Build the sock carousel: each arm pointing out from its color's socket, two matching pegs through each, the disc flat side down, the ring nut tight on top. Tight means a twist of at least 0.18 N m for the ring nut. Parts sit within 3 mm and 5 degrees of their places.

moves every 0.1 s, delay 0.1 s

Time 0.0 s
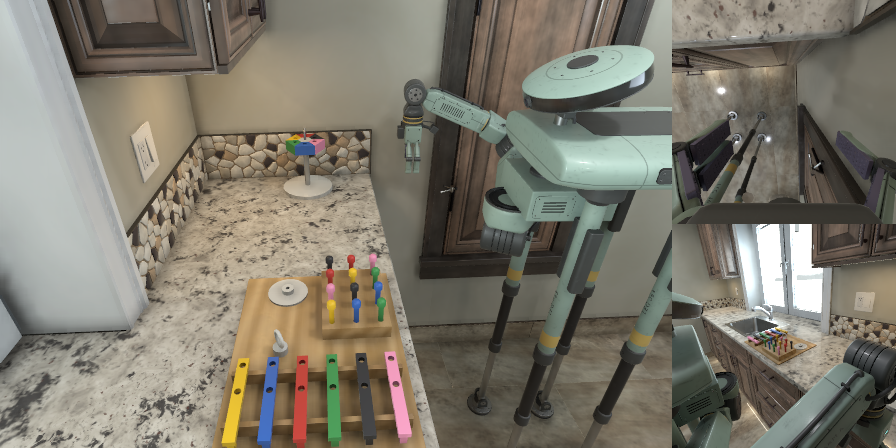C532 R561645581500600500503500600120e641622565

hold
R500497500
R500491500e500491500
R500482500e500482500
R500476500e500477500
R500474500e499477500
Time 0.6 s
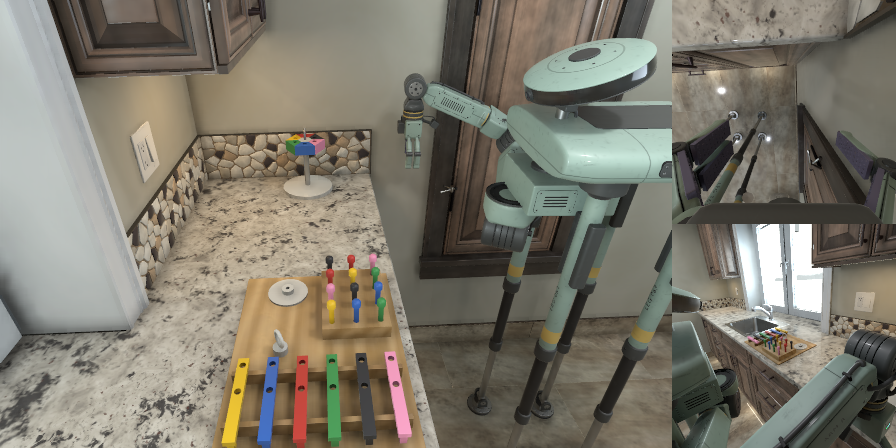C532 R561638581500600500503500600120e641616565

R500476500e499477500
R500480500e501479500
R500485500e502481500
R500492500e502489500
hold
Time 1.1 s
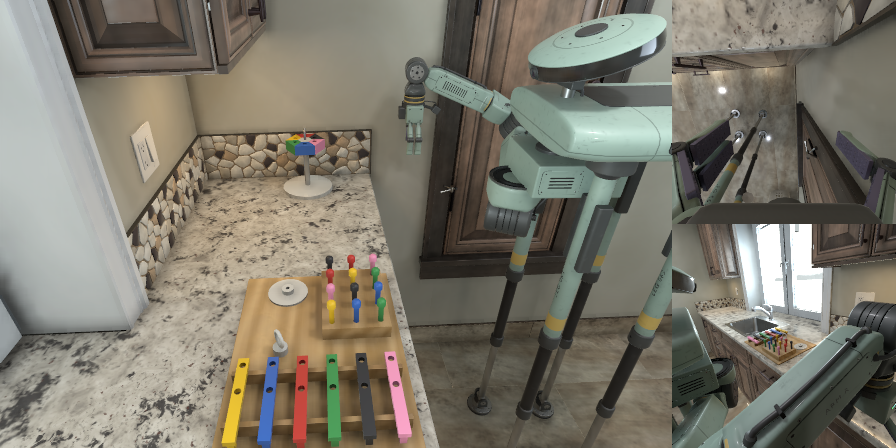C532 R561628581500600500503500600120e641606565

hold
R500500500
hold
R500500500500500500460
R494499495500499502460e501495498
R486498488500497505460e500494498
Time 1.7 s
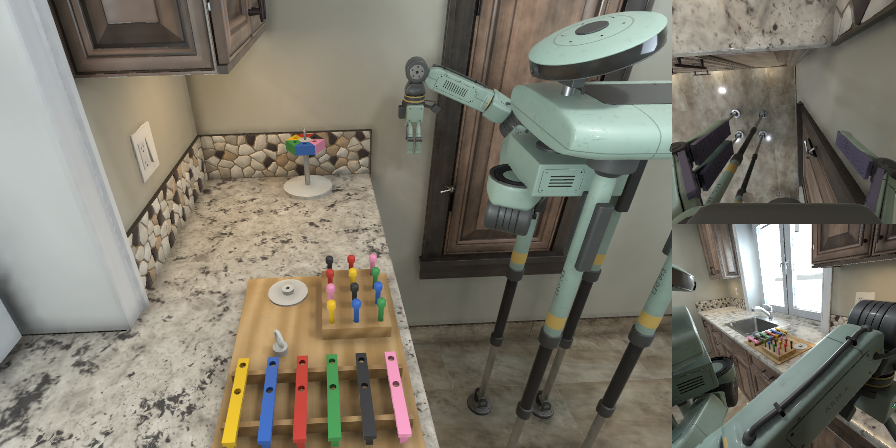C532 R560629581499600500502500600116e641605565

R478497482499494509460e499495498
R471497477499493512460e497500501
R467497474498492513460e494508505
R466497472497491514460e492513508
R466497472497490515462e492517509
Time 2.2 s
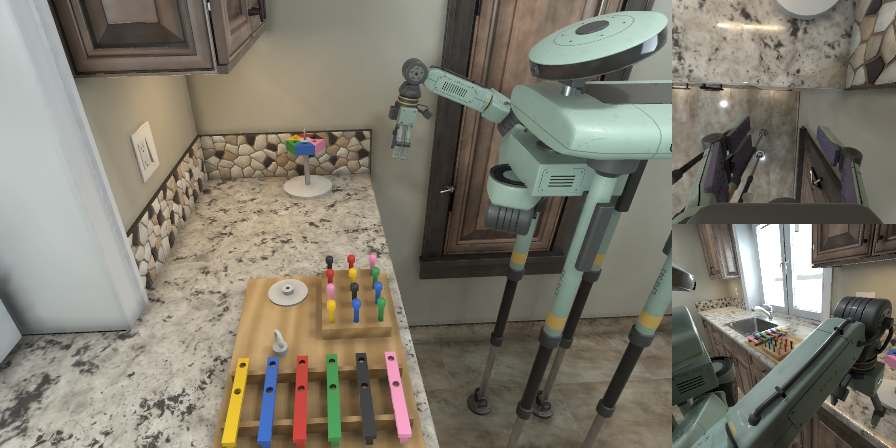C532 R544627569479598497489501599073e638606566

R467496473496490516500e491518509
R469496475495490515500e490520509
R469496475495490515500
R470497475495491515500e483529511
R469497475494491515500e481532511
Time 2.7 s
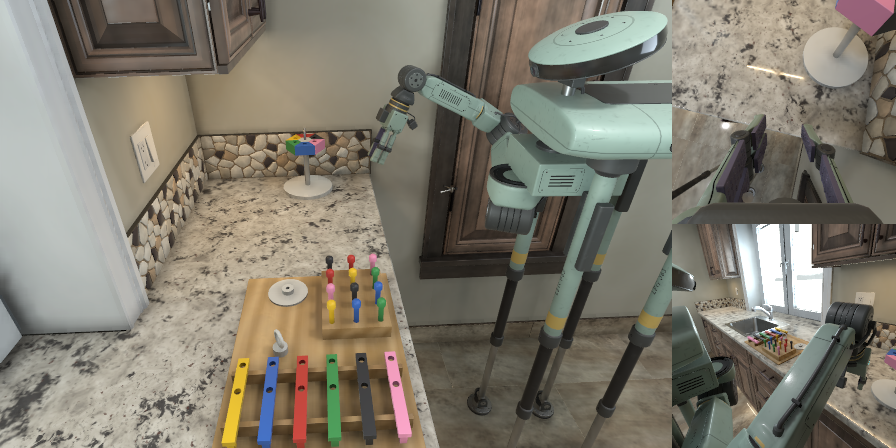C532 R526625556454587485471501596045e632618572

R469496475493491514500e483526508
R469496475493491514500
R470496475493492514500
R469496475493492515500
R471496476494492514500e481523503
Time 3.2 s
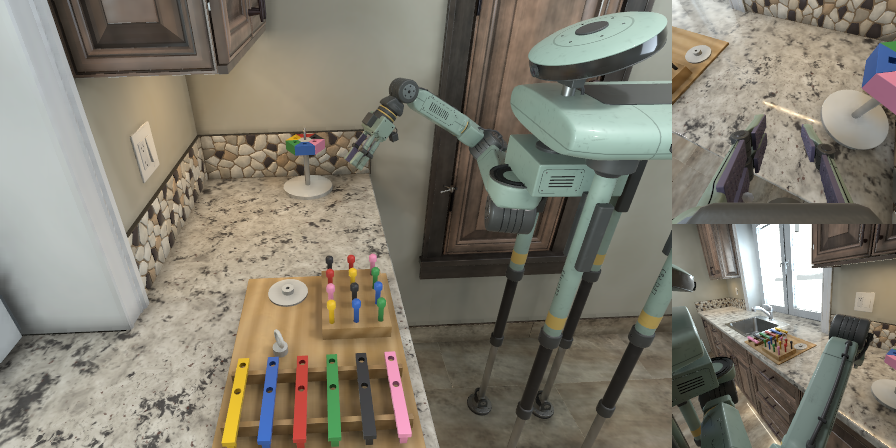C532 R508623543437570467455502589045e621632576

R475496479495494511500
R482497485496496508500
R488499490497497505500
R493499495499498503500
hold
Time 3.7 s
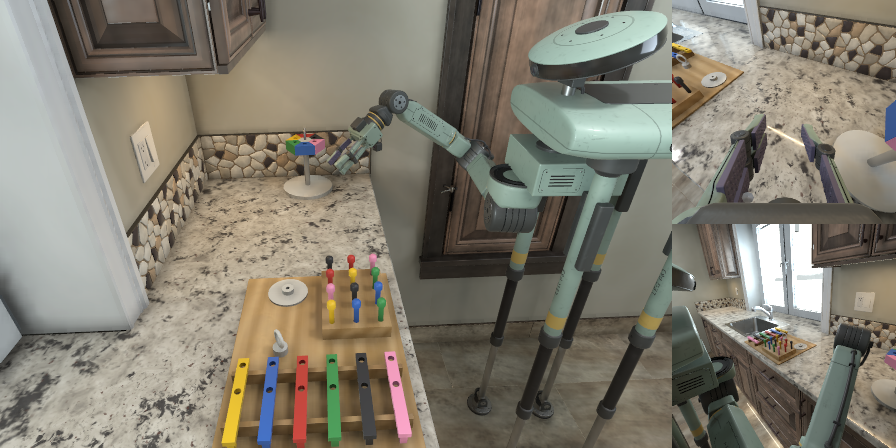C532 R499622535431559458448500585045e614638576

hold
hold
hold
B500503497
B499508492
B499513487
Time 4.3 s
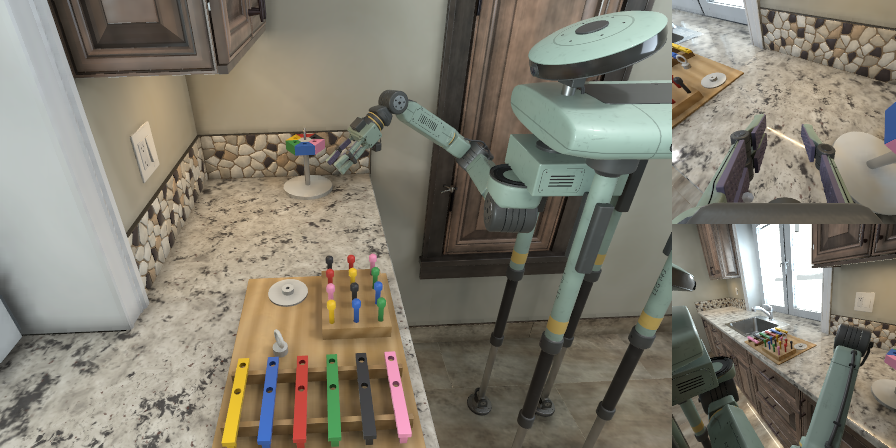C532 R500622536430558458449500586045e615638576

B498518483
B498522480
B498526476
B498530472
B498533468
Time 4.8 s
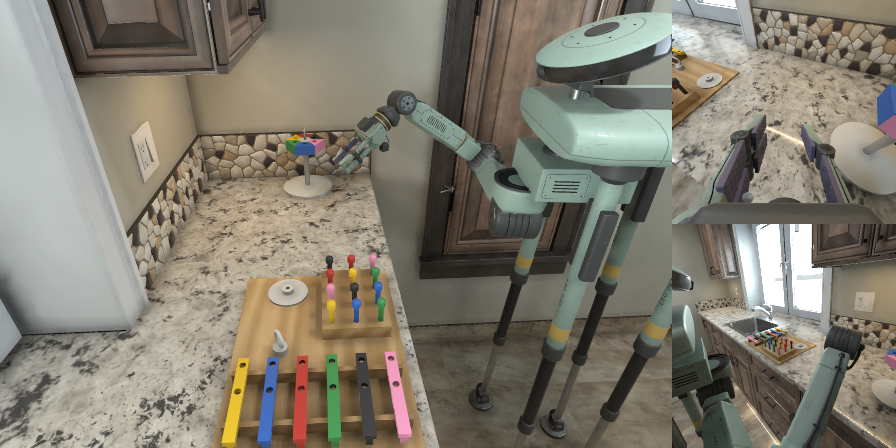C532 R505622537427558464456500590045e623638567

B498535466
B497538463
B497540461
B497542460
B497543459
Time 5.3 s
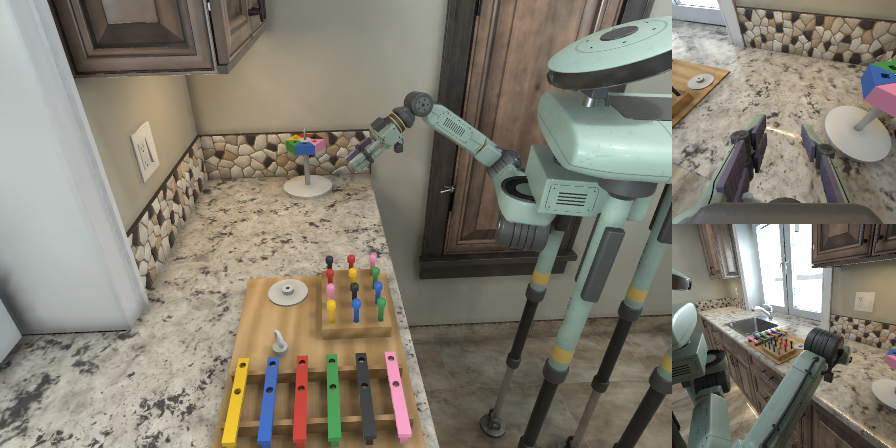C532 R514622538423558475469500595045e635638551

B497544458
B498544458
B498543458
B497541461
B497540462
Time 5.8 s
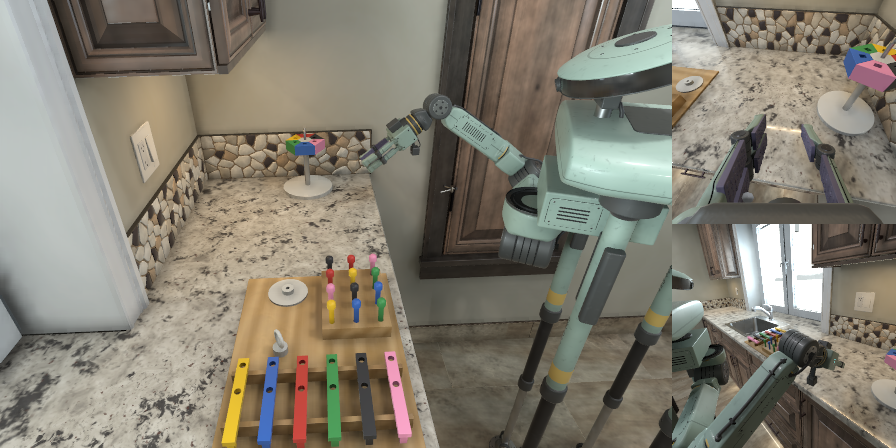C532 R524622538420558487484500599045e646638532

B497538463
B498536465
B498532469
R500501501 B498530471
B498526475
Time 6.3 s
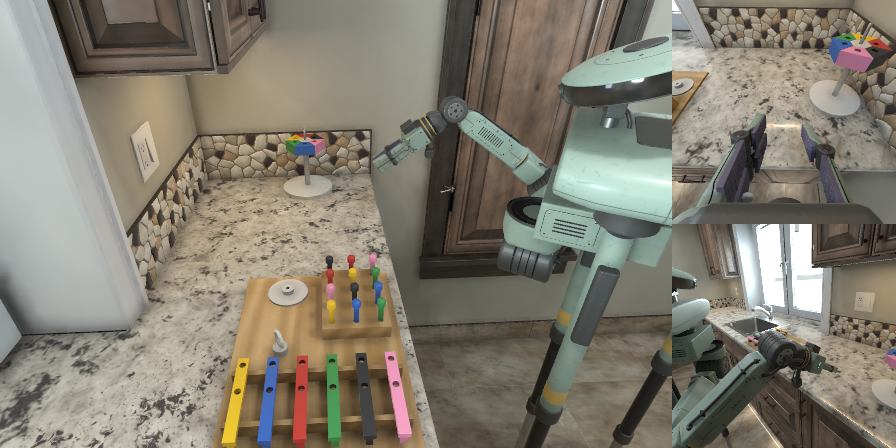C532 R532622537419558498497500600045e652638515

B498522479
B498517484
B499513488
B499509492
B500504496
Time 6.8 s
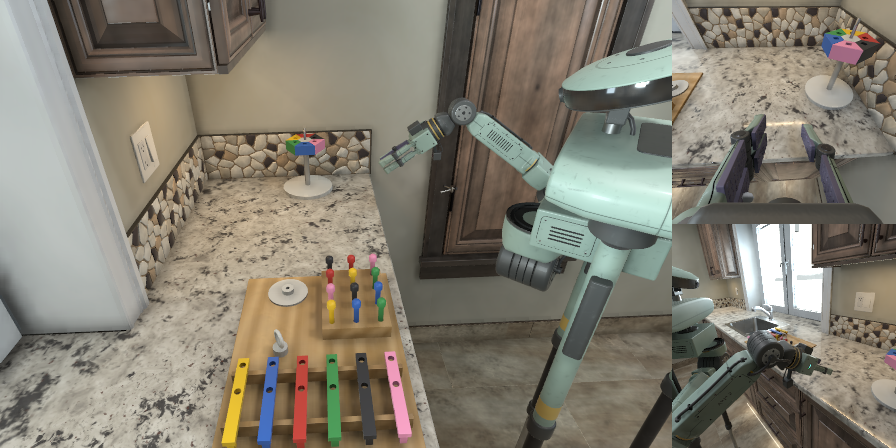C532 R536622535419558502503500600045e654638507

hold
hold
hold
hold
R493505507
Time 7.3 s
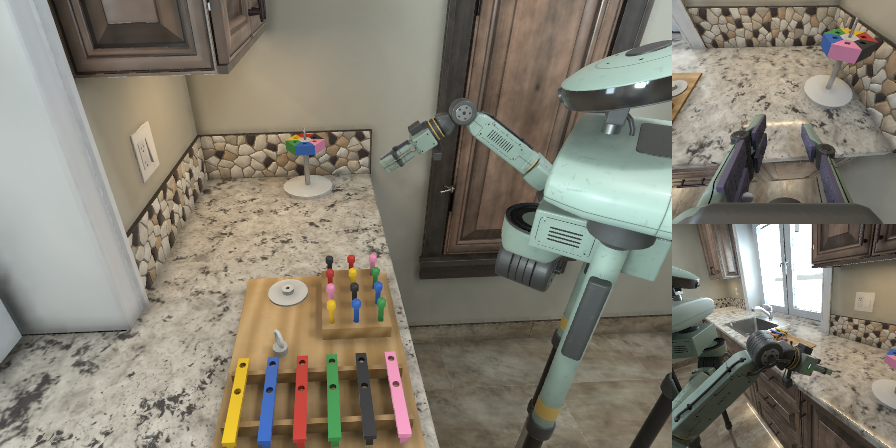C532 R536622536419558502503500600045e654638507

R485511515
R478517523500498502500
R473520530500497504500e477515512
R470523534500496505500e474515512
R468524536500495506500
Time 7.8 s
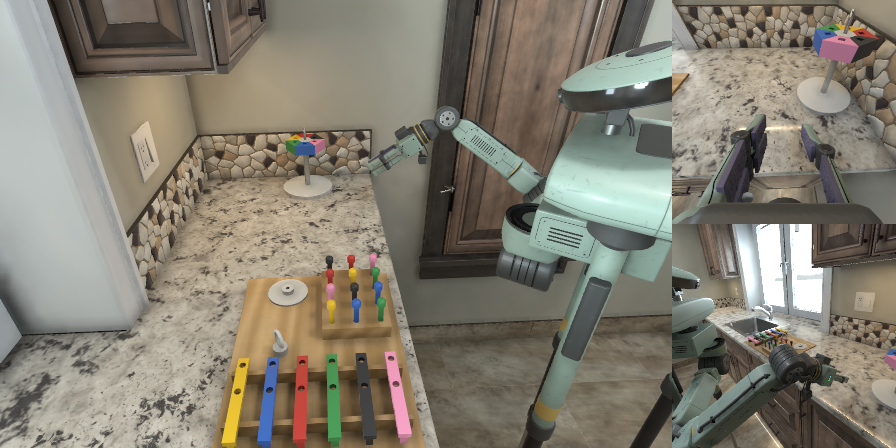C532 R525631550416555498498500600045e644645513

R468524536500495507500
R467525536499495507500
R466524535499494507500e459515509
R465524535500494507500e456510508
R463523533500495507500e453507506
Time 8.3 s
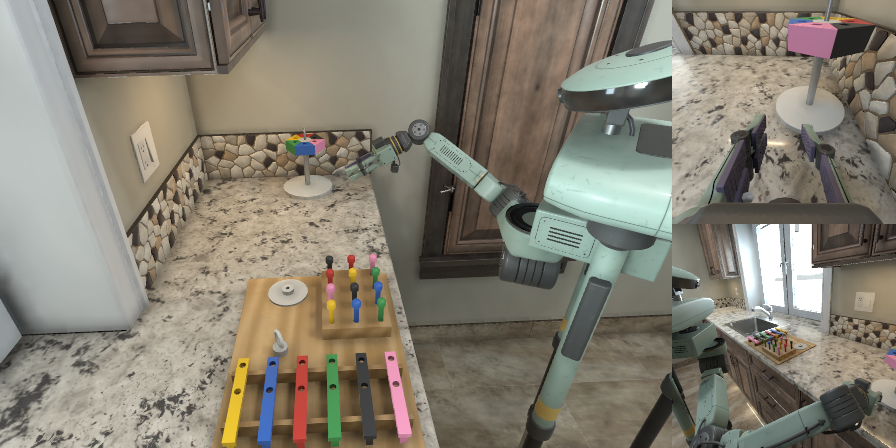C532 R507644570411544487486500599045e621654520

R462521528499496506500e451502505
R464514518499498504500
R468507508500499502500
R477501502
R487499499501501501500
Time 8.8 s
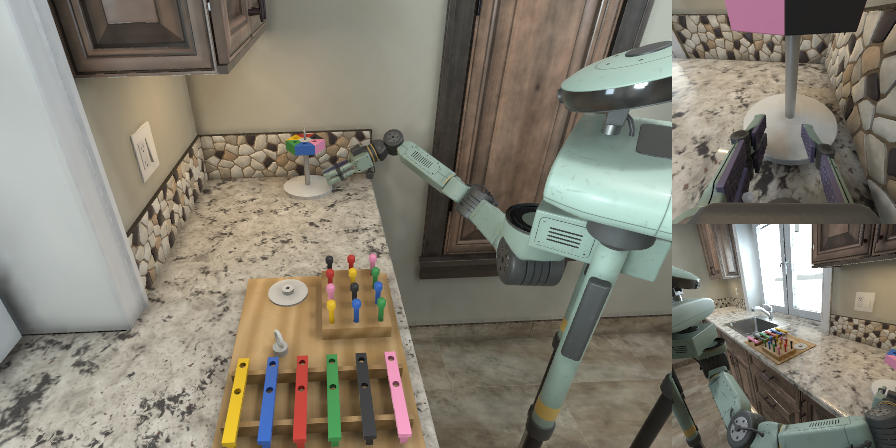C532 R490651579409538482480500598045e600653522

R494499499
R496499500
hold
hold
hold
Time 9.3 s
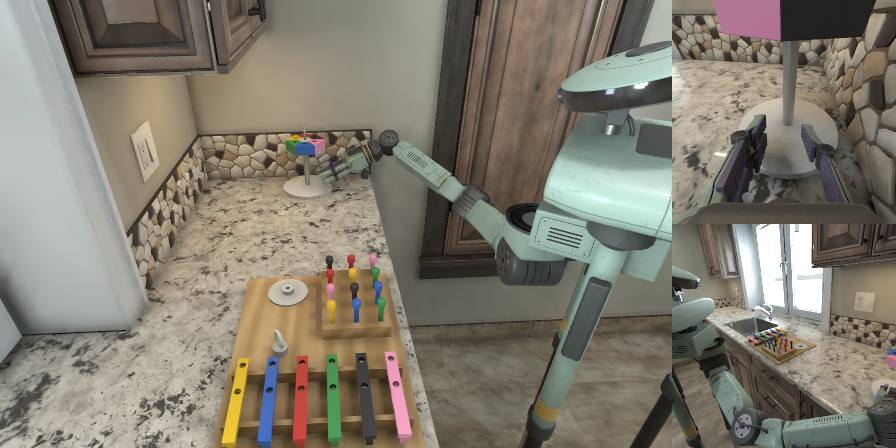C532 R488651578409537483481500598045e599653522

R490498500
R479496500
R471495498
R469496496
R472498495
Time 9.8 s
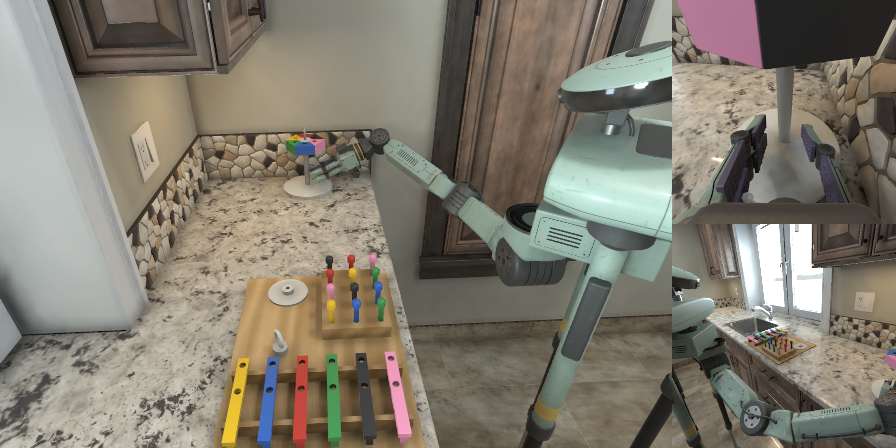C532 R477649578409537482481500598045e589649522

R477500496e482492497
R486500497e490494499
R492499498
R497500500
R499500500
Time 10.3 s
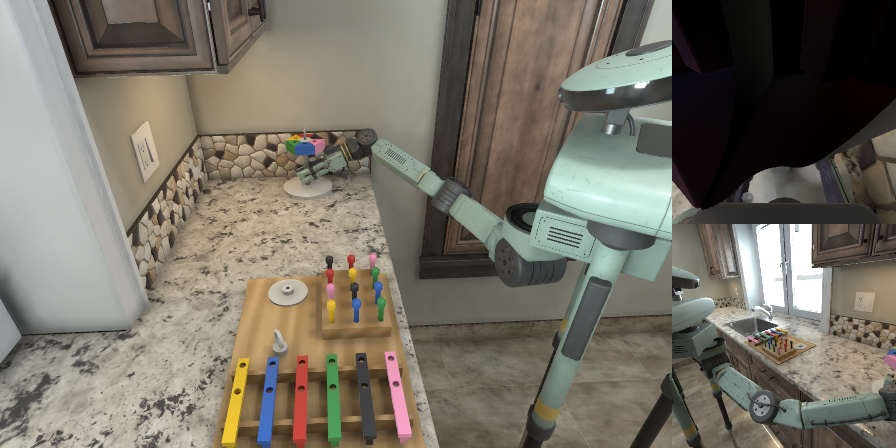C532 R469649577409537483481500598045e583647521

hold
hold
R500500500500500500460
R500500500500500500460
R500500500500500500460
R500500500500500500460
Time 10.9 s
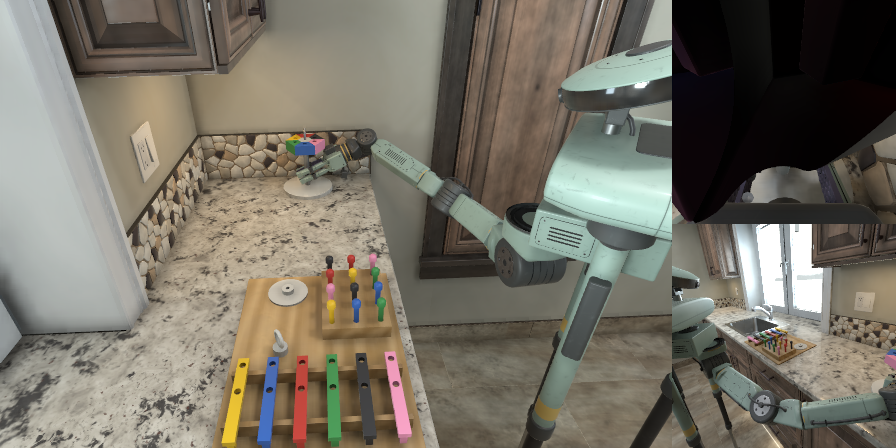C532 R469649577409537483482500598033e583647521

hold
hold
hold
hold
hold
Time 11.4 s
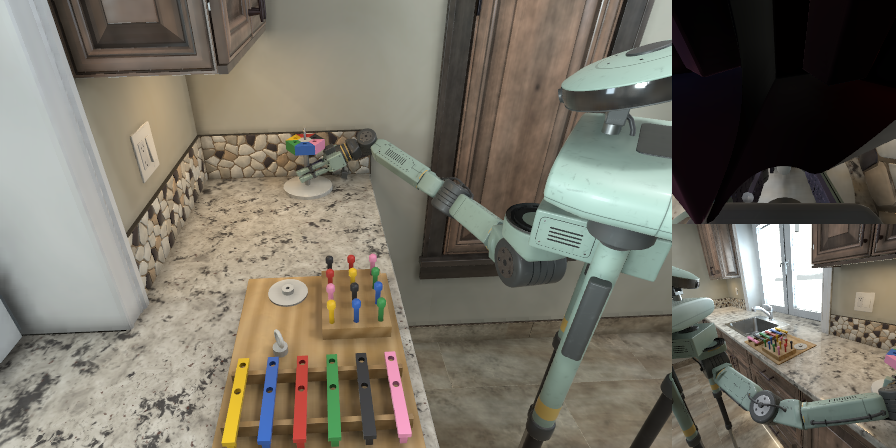C532 R469649577409538483481500598016e583647521

hold
R500500501
R501500498
R501499494
R502499488
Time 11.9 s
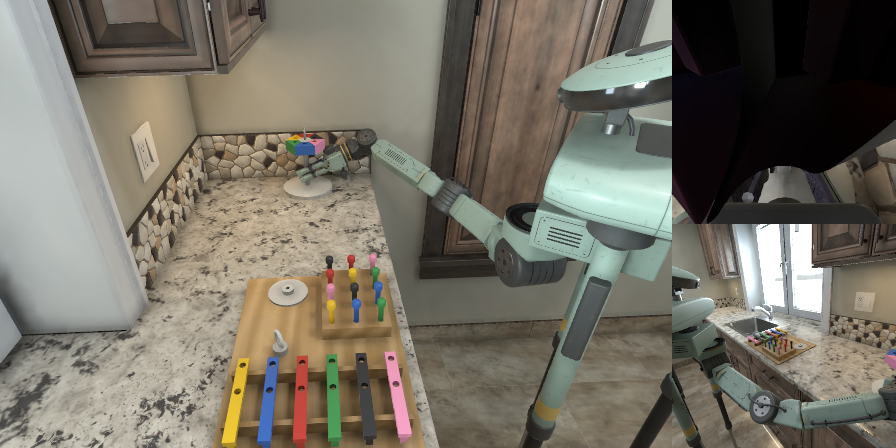C532 R469649577409538483482500598016e584647521

R504498482
R504498475
R503498470
R503498467e521510502
R503498463e523510501
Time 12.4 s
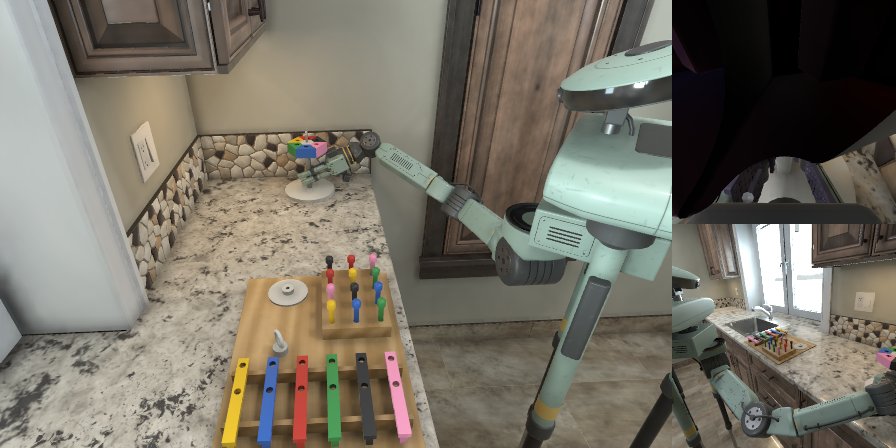C532 R472649568408537485484499599016e594653522

R503498459e522510500
R504498457
R504498458
R504498457
R504497458
